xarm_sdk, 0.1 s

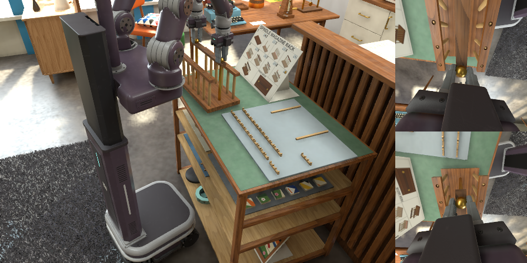R 465 -22 261, -1 1 -100, -100 -1 1, 27. L 503 234 262, 0 0 -100, -95 31 0, 27. Base. Camera -419 -1084 908, 45 64 -62, 82 -58 -1
right.set_servo_cartesian([465.1, -22.5, 260.8, 179.4, 0.4, -89.3])
right.set_gripper_position(242)
left.set_servo_cartesian([503.3, 233.6, 261.9, -179.8, 0.0, -107.8])
left.set_gripper_position(242)
base.move(0.0, 0.0, 0.0)

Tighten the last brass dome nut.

right.set_servo_cartesian([465.1, -22.2, 261.1, 179.2, -0.2, -118.3])
right.set_gripper_position(0)
left.set_servo_cartesian([503.9, 232.9, 262.3, -180.2, 0.3, -136.8])
left.set_gripper_position(0)
base.move(0.1, -0.1, 0.0)
